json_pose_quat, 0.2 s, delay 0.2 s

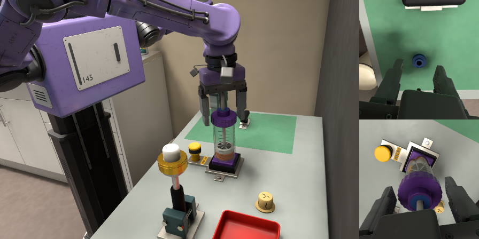R 509 46 151, 0 0 -100, 68 73 0, 77. L 355 286 45, 1 0 -100, 2 -100 0, 49. Base. Camera 798 -452 436, -59 68 -44, 79 61 -11
{"right": {"position": [0.509, 0.046, 0.151], "rotation": [0.000, 0.366, 0.931, 0.001], "gripper": 0.077}, "left": {"position": [0.355, 0.286, 0.045], "rotation": [0.000, -1.000, -0.008, -0.003], "gripper": 0.049}, "base": [0.000, 0.000, 0.000]}

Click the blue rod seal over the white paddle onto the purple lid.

{"right": {"position": [0.510, 0.046, 0.151], "rotation": [0.000, -0.114, 0.993, 0.001]}, "left": {"rotation": [0.001, -1.000, -0.008, -0.002]}}
